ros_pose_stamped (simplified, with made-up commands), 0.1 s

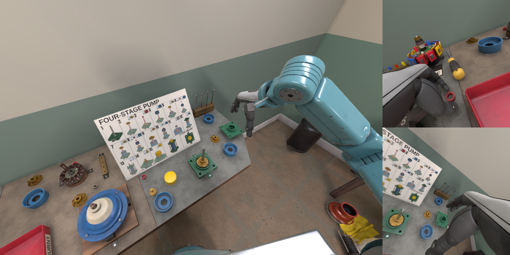R 433 -250 333, 0 0 -100, 100 0 0, 96, tips 15 -12 123, 21 106 124, 4 106 125. L 256 697 15, 20 -28 -94, -81 -58 0, 19, tips 15 -23 124, 15 -70 125, 6 -43 74. Base. Camera 117 -16 665, 68 -14 -72, -20 -98 0
right_pose: {position: {x: 0.4329, y: -0.2502, z: 0.3333}, orientation: {x: -0.707, y: -0.707, z: 0.000, w: 0.000}}
right_gripper: {position: 0.0960}
right_thumb: {thumb_x: 0.0150, thumb_y: -0.0120, thumb_z: 0.1231}
right_index: {index_x: 0.0212, index_y: 0.1056, index_z: 0.1243}
right_middle: {middle_x: 0.0040, middle_y: 0.1063, middle_z: 0.1253}
left_pose: {position: {x: 0.2560, y: 0.6968, z: 0.0152}, orientation: {x: 0.875, y: -0.451, z: 0.156, w: 0.079}}
left_gripper: {position: 0.0188}
left_thumb: {thumb_x: 0.0150, thumb_y: -0.0229, thumb_z: 0.1243}
left_index: {index_x: 0.0154, index_y: -0.0704, index_z: 0.1254}
left_middle: {middle_x: 0.0058, middle_y: -0.0429, middle_z: 0.0737}
base: {forward: 0.0000, left: 0.0000, turn_left: 0.000}

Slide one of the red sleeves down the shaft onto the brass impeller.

right_pose: {position: {x: 0.4332, y: -0.2500, z: 0.3332}, orientation: {x: -0.707, y: -0.707, z: 0.000, w: 0.000}}
left_pose: {position: {x: 0.2558, y: 0.6966, z: 0.0141}, orientation: {x: 0.875, y: -0.451, z: 0.156, w: 0.079}}
left_gripper: {position: 0.0152}
left_thumb: {thumb_x: 0.0151, thumb_y: -0.0264, thumb_z: 0.1243}
left_index: {index_x: 0.0154, index_y: -0.0664, index_z: 0.1254}
left_middle: {middle_x: 0.0057, middle_y: -0.0431, middle_z: 0.0740}
base: {forward: 0.0000, left: -0.0001, turn_left: 0.000}
